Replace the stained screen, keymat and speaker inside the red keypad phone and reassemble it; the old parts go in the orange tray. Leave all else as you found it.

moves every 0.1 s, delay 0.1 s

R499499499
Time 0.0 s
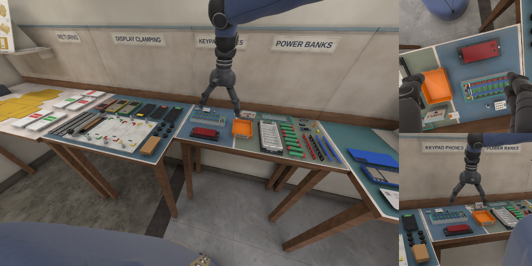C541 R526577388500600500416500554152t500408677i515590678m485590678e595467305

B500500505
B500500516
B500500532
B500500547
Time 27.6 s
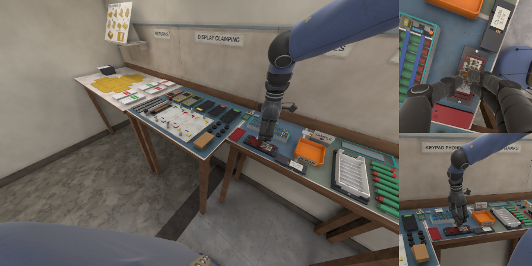C541 R579599364510599492458497409011t500483676i515513676m485520679e613458285

R549497487500504500500e549521482
R551500486499504500500e548523481
R550500486499503499500e543522480
R550498486500503499500e540521479
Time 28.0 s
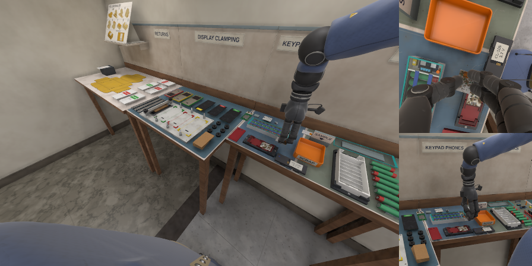C540 R600598358508599491453496412011t500483676i515513676m485520679e631463276

R549498486500503499500
R544500488500503499500
R537501490500503499500
R526503493499503499500
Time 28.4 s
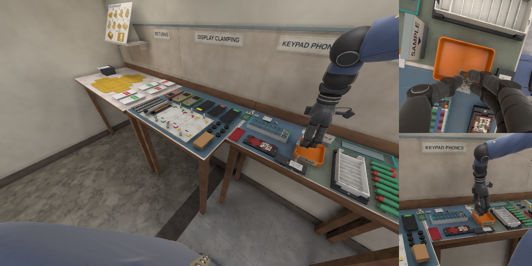C540 R620598353508599491449496414011t500483676i515513676m485520679e645469266

R515504496
R506503498
hold
hold
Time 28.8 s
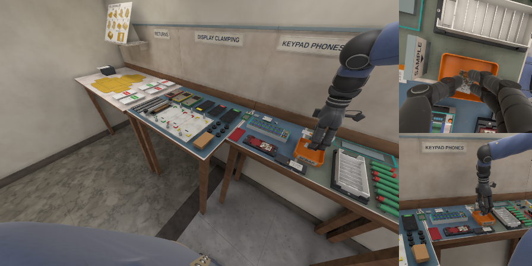C540 R626600351508599490447496415011t500483676i515513676m485520679e648471263

hold
R499504500501500499500
R500510500
R500514500
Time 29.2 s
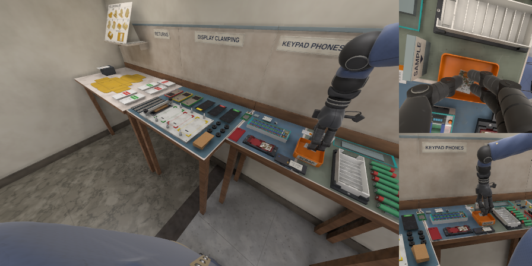C540 R626601351509599491447497415011t500483676i515513676m485520679e649471263

R499514500e509515506
R498512500e512518504
R499508500e512518503
R499504499
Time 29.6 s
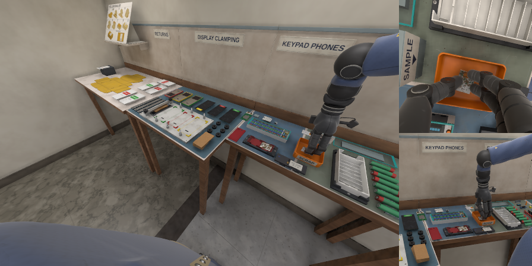C540 R627608351509599491447497415011t500483676i515513676m485520679e652476265

R499501500
Rt500503499i500502501m500495498
R499499500t500498500i500505501m500498499
Rt500495501i500508502m500501500
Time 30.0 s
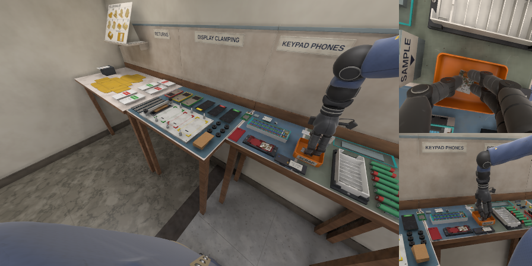C540 R627608351509599491447497415011t500483676i515513676m485520679e653479265

Rt500495501m500501500
hold
hold
Rm500501500
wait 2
R499493500
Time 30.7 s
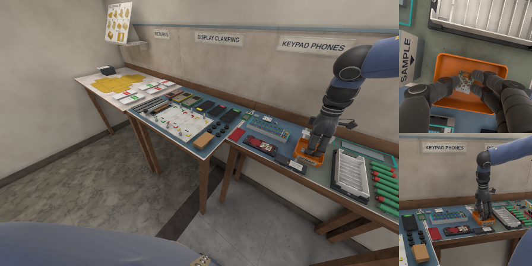C540 R627609351509599491447497415020t500478677i515520678m485520678e653479265

R499487499
R498480499
R496479500t500498500i500503500m500502500
R485485502501502501500
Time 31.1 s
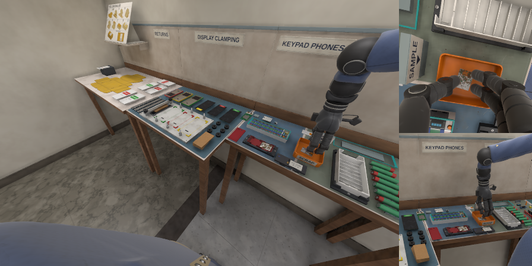C540 R627604351509599491447497415020t500478677i515520678m485521678e653477263

R471493505502505502500t500498500m500502500
R460498506502507504500e498505509
R454499508503509505500e498506510
R452499507504511505500
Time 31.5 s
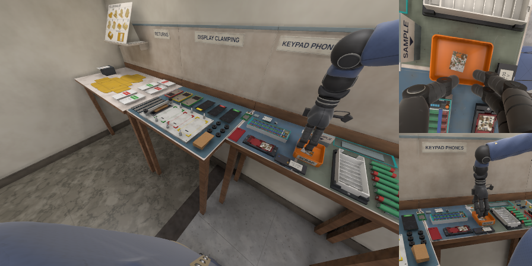C540 R614600353504600493441497419025t500476677i515523678m485523678e651476265

R451498507504512506500
R452498507505512506500
R453499507505512506500e504512507
R457500506505511506500e503511507
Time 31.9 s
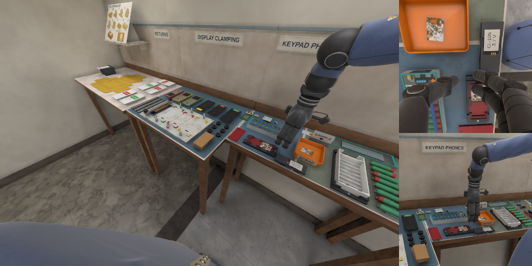C540 R594600357497600500428498431025t500476677i515523678m485523678e652479269

R463502505505510505500
R475505503504509504500
R484506502503507503500
R493503501502504502500
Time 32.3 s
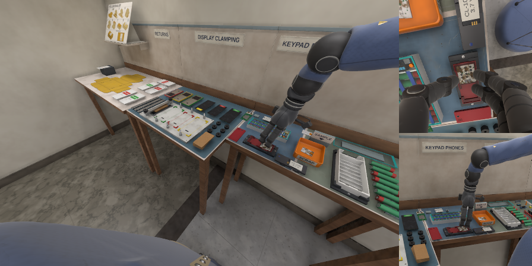C540 R581602359492599507419497441025t500476677i515523678m485523678e652483272

hold
hold
R498504500
R499509500
